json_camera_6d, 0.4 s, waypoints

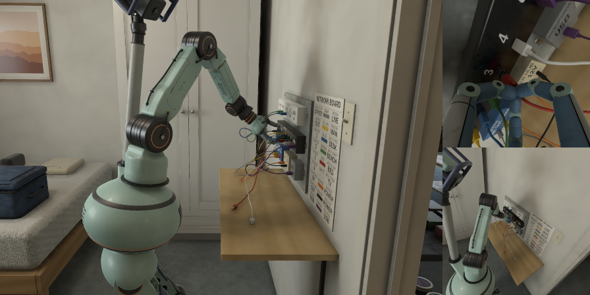R 258 -30 1510, 77 63 12, -64 74 21, 0, tips 0 -8 131, 8 3 133, -8 3 133. Base. Camera 1344, 1 -97 -23
{"arm": {"position": [0.258, -0.030, 1.510], "rotation": [-0.041, 0.242, -0.970, -0.638, 0.740, 0.211], "gripper": 0.000, "thumb": [0.000, -0.008, 0.131], "index": [0.008, 0.003, 0.133], "middle": [-0.008, 0.003, 0.133]}, "base": [0.000, 0.000, 0.000]}

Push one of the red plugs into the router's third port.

{"arm": {"position": [0.261, -0.030, 1.510], "rotation": [-0.041, 0.242, -0.969, -0.638, 0.740, 0.211], "gripper": 0.002, "thumb": [0.000, 0.002, 0.123], "index": [-0.011, -0.006, 0.117], "middle": [0.010, -0.006, 0.117]}, "base": [0.000, 0.000, 0.000]}
